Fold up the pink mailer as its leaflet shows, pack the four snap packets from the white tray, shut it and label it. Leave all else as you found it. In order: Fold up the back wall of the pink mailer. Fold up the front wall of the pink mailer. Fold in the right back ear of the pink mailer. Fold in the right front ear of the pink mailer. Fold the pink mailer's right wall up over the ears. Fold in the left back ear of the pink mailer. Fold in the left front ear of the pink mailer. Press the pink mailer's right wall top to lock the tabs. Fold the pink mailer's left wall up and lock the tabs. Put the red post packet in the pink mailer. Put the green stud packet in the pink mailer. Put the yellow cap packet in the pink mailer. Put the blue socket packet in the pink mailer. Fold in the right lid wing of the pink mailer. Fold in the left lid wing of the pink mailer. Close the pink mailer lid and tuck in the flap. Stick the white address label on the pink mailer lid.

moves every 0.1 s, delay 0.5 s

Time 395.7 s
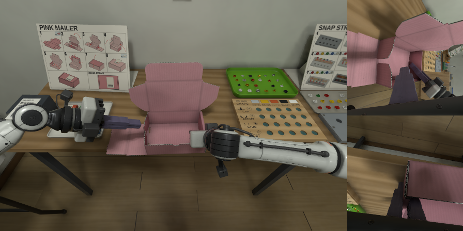C548 R527632343498577564400500497009e601572280 L466607332576553537548415524000e373571245 E500549

L491520483495479499523e511527464
L489521484496478499500
L486524483495476500500
L482529479494471501500
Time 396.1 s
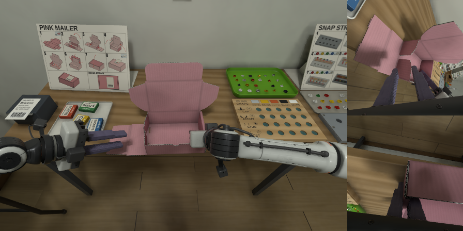C548 R527633343498577564400500497009e600572280 L457616323563556553538418542052e366562232 E500549

L480539480494472501500
L480553487496481501500e544526460
L483559495498492500500
L488551499499498500500
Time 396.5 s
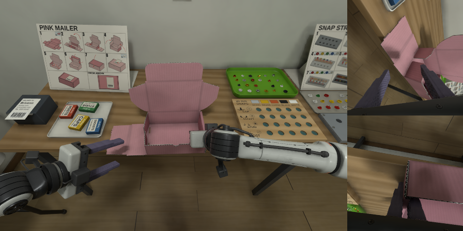C548 R527633343498577564400500497009e601572280 L453625316544560567520421558075e375577214 E500549

L492534500
L497515501
hold
hold
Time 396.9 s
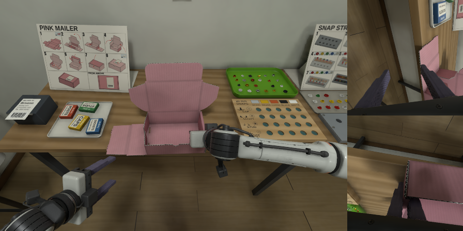C548 R527633343498577564400500497009e600572280 L444645310524564573503424565075e392589196 E500549

L500500500
L499501508
L499501523
L499501528
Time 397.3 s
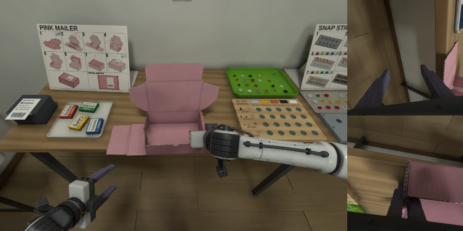C548 R527633343498577564400500497009e600572280 L443654310523564573503425566075e394591196 E500549

L500499519
L499488507e493498508
L496469502500498501500e489493501
L498456501500497502500
L505452504500496502500
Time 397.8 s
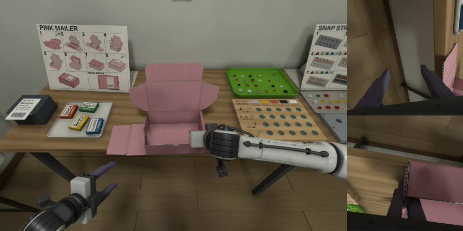C548 R527633343498577564400500497009e601572280 L442654316523564573503424565075e394594203 E500549

L513453506500495503500e511513512
L521457505500495503500
L528463503500495503500
L535468503500495503500
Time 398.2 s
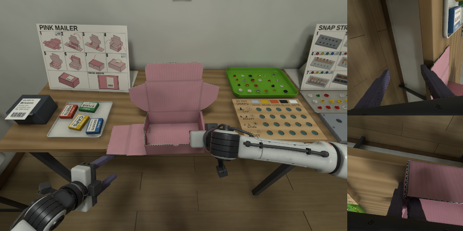C548 R527632343498577564400500497009e601572280 L441645319521565573502425566075e391592205 E500549

L541474504500494504500
L545482504500493504500e559525531
L544488504498492503500e561518533
L540494505493491503500e557511542
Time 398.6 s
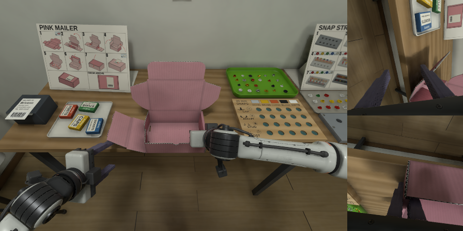C548 R527632343499577564400500499009e600572280 L448626321513566574501425566075e400600211 E500549

L532498510491498502500e536503547
L519500519492514501500e503496539
L509502521493524501500e483494528
L505502512493524501500e480493520
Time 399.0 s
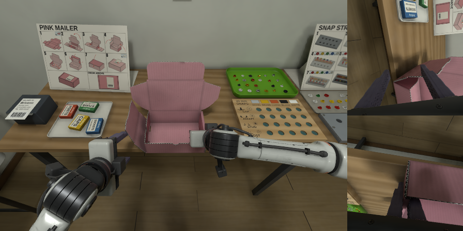C548 R527633343499577564400500498009e600572280 L465616321502566575498425566075e425611224 E500549

L505502503493521501500e484494516
L505502500493519501500e486494516
L506505501491520503500
L507508501486522506500
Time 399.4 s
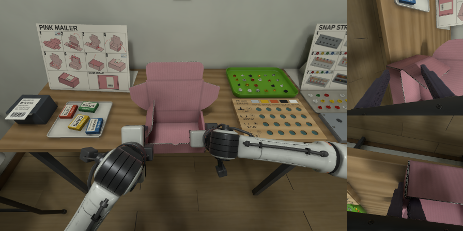C548 R527632343499577564400500498009e600572280 L476615327504574567506433574075e430610241 E500549

L508509500481520510500
L507510500479516513500e512476552
L505510500480510514500e507471550
L503509501483505513500e502470543
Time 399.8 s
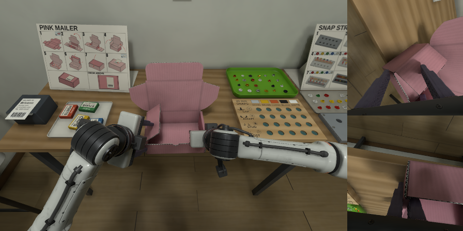C548 R527632343498577564400500497009e600572280 L478616329522581554531441575075e424607250 E500549

L500508501486500510500e498472534
L499509502490496508500e497477524
L498510502493494506500e499484516
L498512502495494504500e501492509
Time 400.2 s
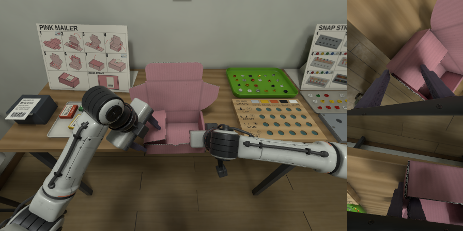C548 R527632343498577564400500497009e600572280 L481619329518595524559470575075e428597270 E500549

L498515501496497502493e498496504
L499518499498505501500e492496502
L498520496499508500483e487496500
L497519496500505500500e485496499
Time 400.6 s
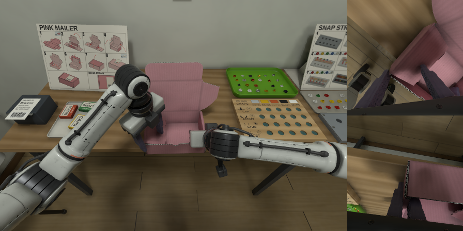C548 R527633343498577564400500497009e600572280 L481623329503600505561494579075e428587282 E500549

L498516497500502500487e487497499
L497509496500500500500e490498499
L497505496499499500490e492498499
L495504495499499500490e492497500
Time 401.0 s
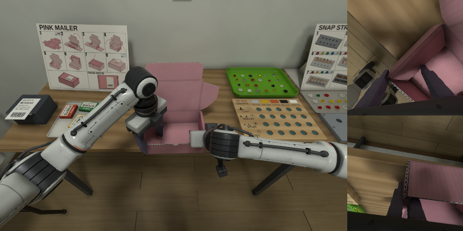C548 R527632343498577564400500498009e600572280 L480629329499600500562501578065e424585284 E500549

L495504495499499501490e492497500
L495504496499499502490e495496501
L495504497499499502490e496497501
L495503496498499502490
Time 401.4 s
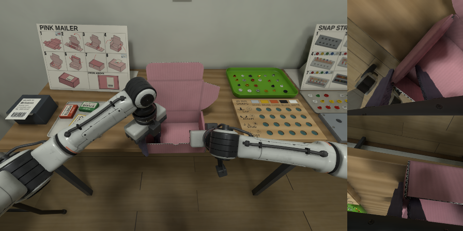C548 R527632343499577564400500498009e600572280 L479633327500600501564499576048e420583284 E500549

L495503497498499502490
L496503498499499501490
L497503498498499502490
L497502498495500504500e507494507
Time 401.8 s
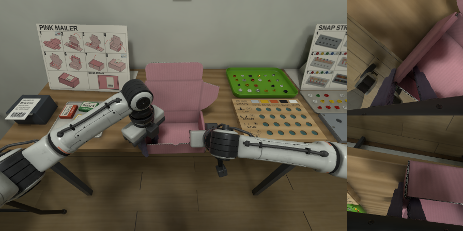C548 R527633343498577564400500497009e600572280 L478633325501600501565498576036e416582284 E500549

L497502499493500506500
L497501498492500507500e513489513
L498501497492500507500
L498501497492500507500e515488513
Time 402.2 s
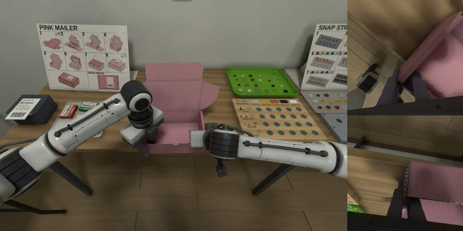C548 R527632343499577564400500498009e600572280 L477633324500600500564499577022e416582284 E500549

L498502497491500507503
L498502497491500507500e516489511
L498502498492501507500
hold
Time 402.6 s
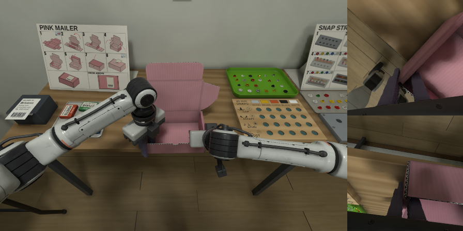C548 R527632343499577564400500498009e600572280 L477633324493599492564511576025e420578288 E500549

L499502499
L499502499
hold
hold
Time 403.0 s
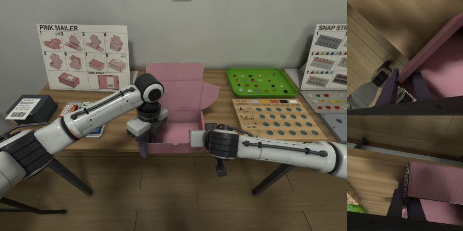C548 R527632343499577564400500498009e600572280 L476633323487598483562522575032e424573292 E500549

hold
hold
B504500500
B515500500
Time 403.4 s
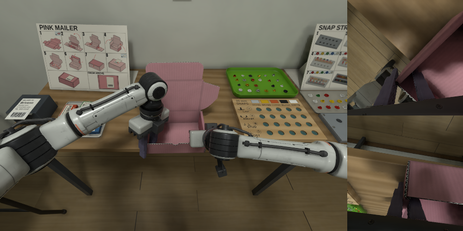C548 R527632343499577564400500498009e600572280 L476633323485597481562524575033e425573292 E500549

B530500500
B542500500
B545500500
B539500500
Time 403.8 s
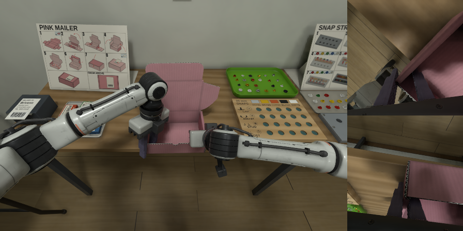C548 R527632343499577564400500498009e600572280 L476633323485597481562524575033e425573293 E500549

B525500500
hold
hold
hold
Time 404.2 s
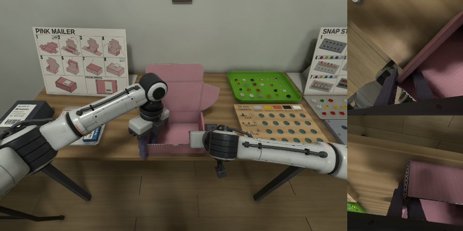C548 R527632343499577564400500498009e600572282 L476633323485597481562524574033e425573295 E500549

hold
hold
hold
R500500500500500500500 L500500500500500500500
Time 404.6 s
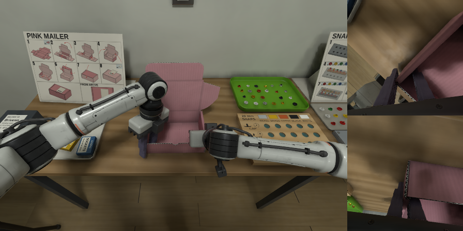C549 R527632343499577564400500498009e600572280 L476633323484597481562524575033e425573292 E500549

hold
hold
hold
R500501501500500500525 L500500500499500501520
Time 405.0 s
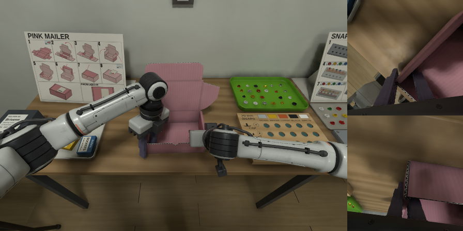C548 R527632343499577564400500498009e600572280 L476633323484597481562524575033e425573292 E500549

hold
hold
hold
hold
R500500500
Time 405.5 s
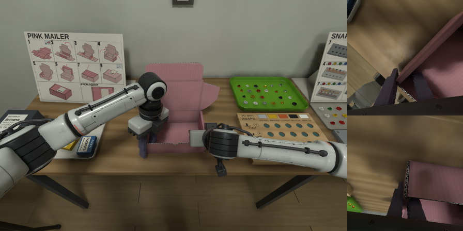C549 R527632343499577564400500498009e600572280 L476633323485597482562523575032e425573292 E500549

R500497497 L501497501
R501487489 L503485503e499486507
R501474480 L504471506e498471514
R502462470 L504456509e498456519
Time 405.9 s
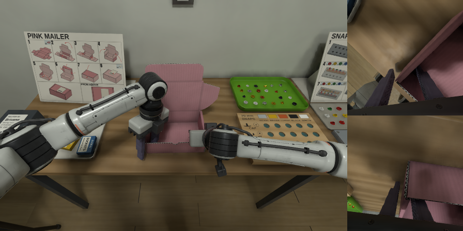C549 R527633343499577564400500498034e600572280 L476633323484597481562524575052e425573292 E500549

R506456467499501502500 L498451512500498499500e492449517
R516464479493508508500 L477464516503490498500e472452507
R526477495486515514466 L457483519506482498532e454465494
R532485508482518518500 L446496519507479497500
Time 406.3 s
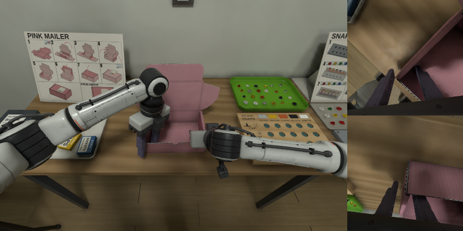C549 R527627338498577564400500498034e602570279 L477626324484597482562524575052e425567295 E500549

R535489514480520520500 L444501518507479497500
R536490516480520521500 L443504517506482498500
R535490517481520522500 L442506516504486498500
R530491519482520521500 L442508514503489499500e470499479
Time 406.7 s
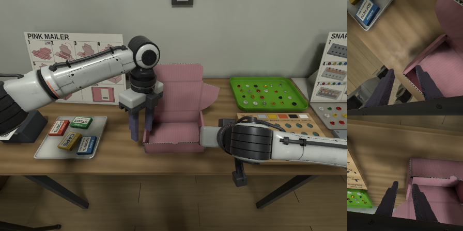C548 R534612329496583556401488510034e610564276 L468611331488598485551519584052e414547299 E500549

R523491520481520521509 L442510513503492500500e474498480
R513493522481520521500 L442510513503493500500e478499481
R504495523481520521500 L442511512503493499500e482500484
R497496526481520521500 L442510513503493499500
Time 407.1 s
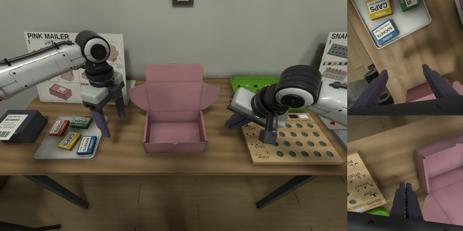C549 R549607336481592533417467545000e620557268 L443612339496600491527509596084e395547289 E500549

R494496528481520521500 L442511513502493500500
R494496530482521520500 L442510513502493500500
R494496530482521520500 L445509512503494500500
R494495530481520520500 L455508509503495500500
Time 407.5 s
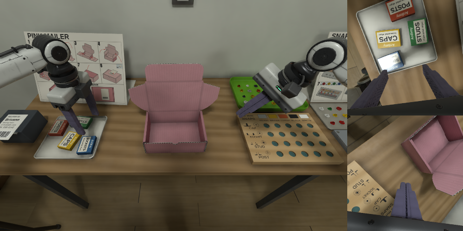C549 R556604346458589515448462577008e619557270 L417617345498600495515505599084e385547281 E500549

R495495530482519520500 L467506507502496500500
R496496526486517516500 L483503505
R498498518490512511500
R500499510495507506500
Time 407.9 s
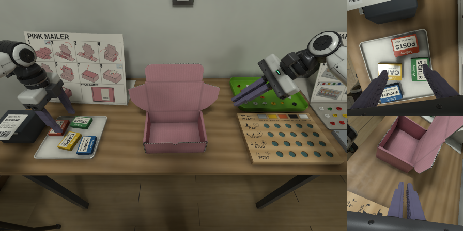C549 R553601358434575508486477596008e609560279 L392621350500600498505502600084e382548277 E500549

hold
hold
R501501500500500499500
hold
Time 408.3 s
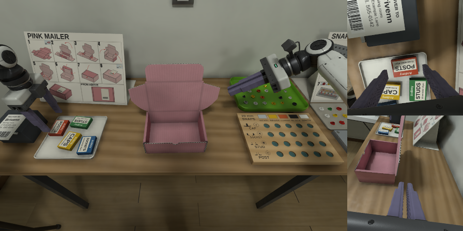C549 R551599369419559510512500599008e599559287 L383623352500600500501500600084e382548277 E500549

R500500500 L500504500
L500518500
L501530501e505508502
L501528501
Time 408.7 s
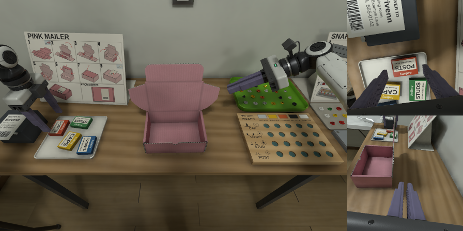C549 R551599370419557511514501599008e598559288 L383623352500600500501500600084e382548277 E500549

R500500500 L500517500500500500474
L500508499
L500503500
hold
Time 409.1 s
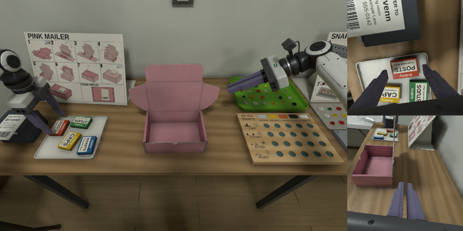C549 R551599370419558511514501599008e599559288 L383630352500600500501500600084e383551278 E500549

hold
hold
hold
hold
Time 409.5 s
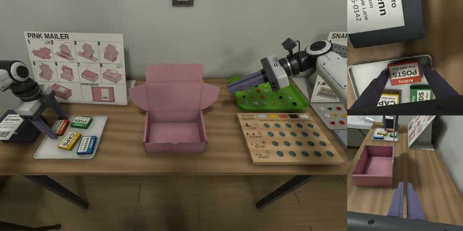C549 R551599370419558511514501599008e599559287 L383634352500600500501500600075e384552279 E500549

L500485500
L503470499500502500500
L517464495500510500500
L534468491500519500500
L548476488500527500500
L558484485499532499500
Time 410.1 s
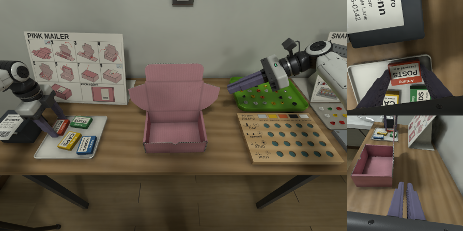C549 R551599370419558511514501599008e599559287 L384632352500600500501500600071e384551278 E500549

L562488484499534499500e503494505
L563489484499535500500
L563488484499535500500
L563489484499535499500
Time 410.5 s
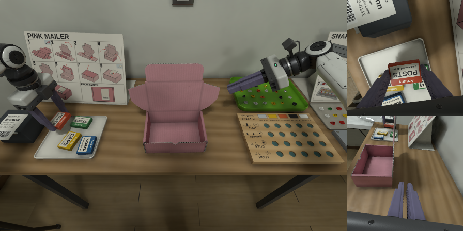C549 R551599370419558511514501599008e599559287 L397619349499600501528499596071e380547275 E500549

L563491488499532499500
L564493491499527500500
L565496497499520500500e535499528
L564500502500514499500
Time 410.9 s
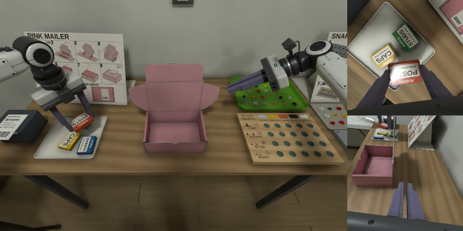C549 R551599370419558511514501599008e598559288 L424614342499600501572500569071e383545279 E500549

L564501506500510499500
L565502506500510499500
L565502506501510499500
L565502506501510500500e556499516
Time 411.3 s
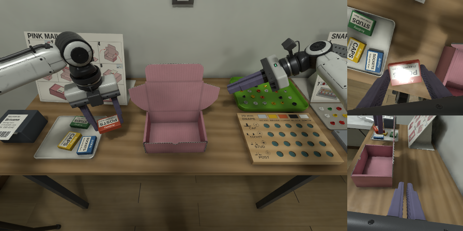C549 R551599370419558511514501599008e599559287 L452610338499600500594501534071e395546289 E500549

L565501506501510500500e559495512
L563501506501510499500e559496507
L552501506501508499500e551496502
L538504505501506499500
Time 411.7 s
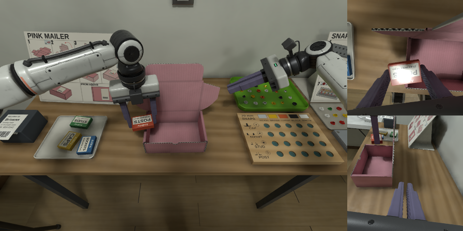C549 R551599370419558511514501599008e599559287 L480611340500600499598500519071e417547300 E500549

L520519503
L505536501501501500500
L499544501
L499542501
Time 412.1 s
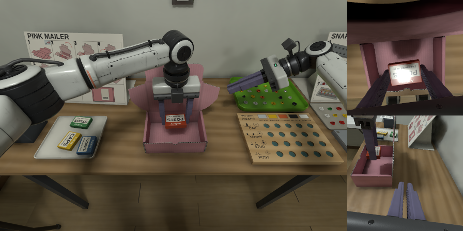C549 R551599370419558511514501599008e598559287 L507612342499600499600501504071e443545303 E500549

L500531500
L500519500
L500509500
L500504500500500500514
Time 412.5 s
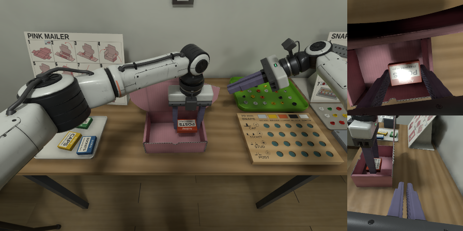C549 R551599370419558511514501599008e599559287 L512625342500600500600500501071e450552301 E500549

L500501500500500500508
hold
hold
hold
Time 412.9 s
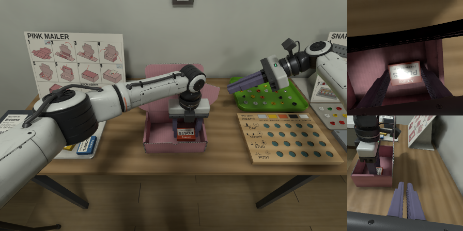C549 R551599370419558511514501599008e599559287 L512635342500600500600500501071e451557299 E500549

hold
hold
hold
L500485500
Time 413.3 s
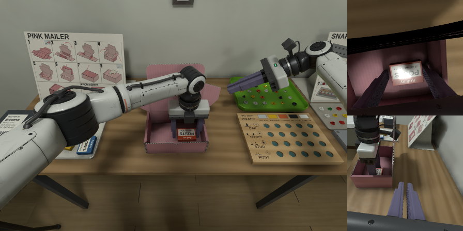C549 R551599370419558511514501599008e599559287 L512635342500600500600500501079e451557299 E500549

L499469500
L497454500e489476507
L492449499e485473507
L473461498500501500500e468481506
L452479496499502500505e450492502
L441493495499502500500e443500497
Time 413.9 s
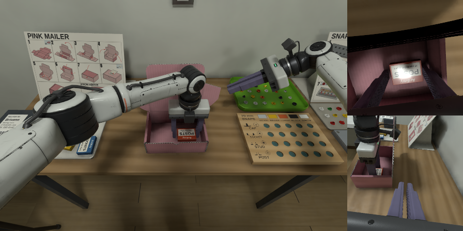C549 R551599370419558511514501599008e598559287 L512630342500600500600500501079e450554300 E500549

L439500494499502500500e441501491
L438503493499502500500
L438502494499502500500
L438502494499502501500
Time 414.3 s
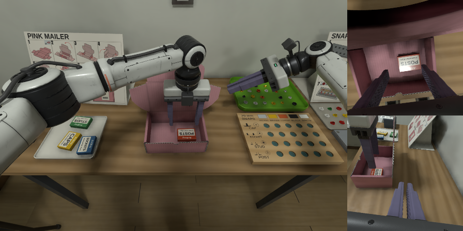C548 R551599370419557511514501599008e598559288 L503612342500600501600500500079e435546303 E500549

L438502494499502501500
L439502495499502500500
L439503498499502500500e462496474
L441506508499503501500e472494479
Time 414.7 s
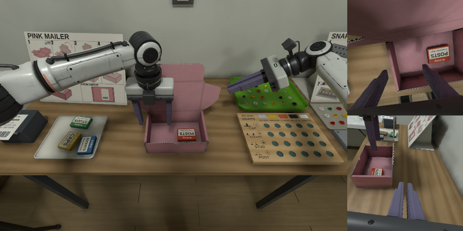C549 R551599370419558511514501599008e598559287 L477612340501600501600499497084e410546297 E500549

L444510518500503501500
L447512525500503501500
L447513528500503501500
L448513529500503500500
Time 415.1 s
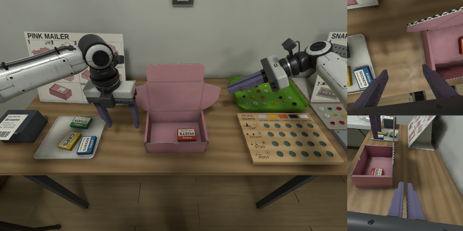C549 R551599370419558511514501599008e599559287 L450612338501600501600499494084e391546286 E500549

L450513529500503500500
L458511524501503501500
L469509518
L483505510501501501500
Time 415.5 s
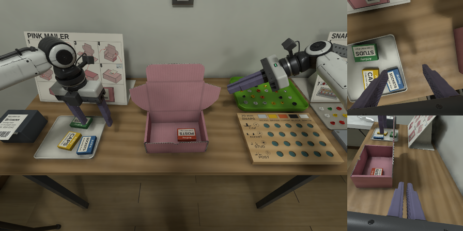C549 R551599370419558511514501599008e599559287 L426617346500600500599500489084e386546282 E500549

hold
hold
hold
L500516501
